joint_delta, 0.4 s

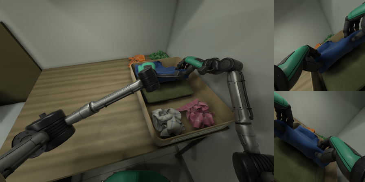R joints 29 24 2 100 50 -67 -17, 608 -236 900, 28 26 -92, 86 36 36, 3, tips 21 42 123, 26 61 126, 5 59 125, -13 55 122, -28 55 109. L joints 56 12 -63 101 -3 -82 70, 565 -73 902, 37 -13 -92, -93 -5 -36, 2, tips 20 -45 121, 23 -63 127, 4 -60 126, -13 -54 122, -27 -55 109. Torso joints 222. Base. Head 0 40. Camera 149 0 1269, 66 0 -75, 0 -100 0

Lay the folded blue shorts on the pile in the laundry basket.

R444512509533497491506497t500532482i494478491m499490496r501499499l500500500 L468498484513499482514498t500473485i497525490m501510495r500501500l500500500 B500500500 E499500
